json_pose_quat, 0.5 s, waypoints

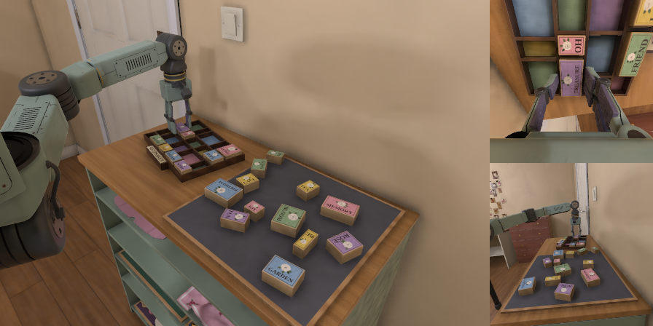R 827 227 42, 0 0 -100, -90 44 0, 45. Base. Camera 107 -429 494, 73 42 -53, 50 -87 0
{"arm": {"position": [0.827, 0.227, 0.042], "rotation": [0.001, 0.530, -0.848, -0.001], "gripper": 0.045}, "base": [0.000, 0.000, 0.000]}

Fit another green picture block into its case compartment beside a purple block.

{"arm": {"position": [0.825, 0.222, 0.069], "rotation": [0.001, 0.534, -0.846, 0.000], "gripper": 0.075}}
